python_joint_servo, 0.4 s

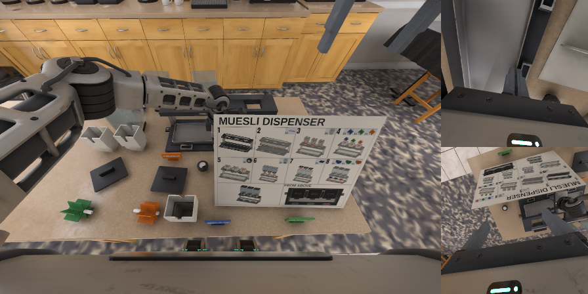R joints 146 46 -120 101 -52 97 -133, 387 -230 1197, 0 0 -100, 0 100 0, 110. L joints 83 7 -112 70 -91 63 -23, 490 5 816, 6 -2 -100, -100 -2 -6, 3. Torso joints 429. Base. Head 0 54. Camera 113 0 1292, 58 0 -81, 0 -100 0
right.servo_j([2.549, 0.809, -2.101, 1.760, -0.913, 1.694, -2.328])
right.gripper.move(0.110)
left.servo_j([1.456, 0.116, -1.963, 1.223, -1.593, 1.105, -0.403])
left.gripper.move(0.003)
torso.move(0.429)
base.move(0.000, 0.000, 0.000)
head.move(0.000, 0.950)

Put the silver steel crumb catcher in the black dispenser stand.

right.servo_j([2.548, 0.809, -2.101, 1.759, -0.914, 1.694, -2.329])
left.servo_j([1.444, 0.098, -1.959, 1.183, -1.577, 1.118, -0.431])
left.gripper.move(0.000)
